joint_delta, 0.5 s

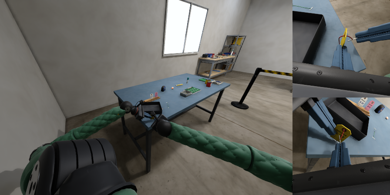R joints 75 -2 -96 108 -164 58 27, 547 456 52, 48 75 -46, 77 -10 63, 1. L joints -34 50 38 133 -103 54 -30, 539 515 45, 73 -38 -56, -57 -80 -20, 1. Torso joints 565. Camera 118 75 551, 58 66 -48, 75 -66 0

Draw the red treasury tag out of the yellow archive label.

R637464392502494487780499 L499499498499498498499499 T503
